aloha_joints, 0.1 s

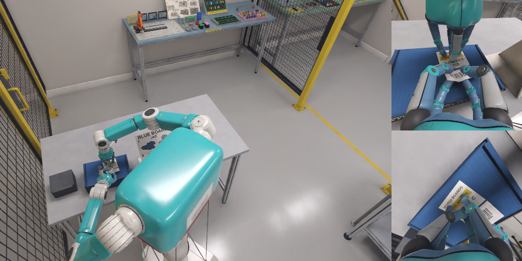R joints 71 15 -78 58 74 -76 -84, 520 -61 947, 3 -3 -100, -78 63 -4, 0, tips 0 18 113, 18 0 131, 0 22 131, -18 0 131. L joints 26 25 -54 96 -152 26 -30, 460 -8 957, 52 -73 -44, -30 -64 71, 23, tips 0 18 123, 17 0 123, 0 -19 123, -25 0 124. Torso joints 611. Base. Camera -325 426 2185, 34 -59 -74, -84 -54 5
[0.453, 0.444, -0.943, 1.678, -2.652, 0.457, -0.519, 0.18, 0.000, 0.018, 0.123, 0.017, 0.000, 0.123, 0.000, -0.019, 0.123, -0.025, 0.000, 0.124, 1.237, 0.267, -1.357, 1.005, 1.291, -1.326, -1.473, 0.00, 0.000, 0.018, 0.113, 0.018, 0.000, 0.131, 0.000, 0.022, 0.131, -0.018, 0.000, 0.131, 0.611, 0.000, 0.000, 0.000]

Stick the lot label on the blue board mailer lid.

[0.462, 0.451, -0.947, 1.670, -2.639, 0.449, -0.522, 0.18, 0.000, 0.018, 0.123, 0.017, 0.000, 0.123, 0.000, -0.019, 0.123, -0.022, 0.000, 0.124, 1.237, 0.265, -1.358, 1.002, 1.290, -1.325, -1.474, 0.00, 0.000, 0.020, 0.111, 0.018, 0.000, 0.130, 0.000, 0.018, 0.130, -0.018, 0.000, 0.130, 0.611, 0.000, 0.000, 0.000]
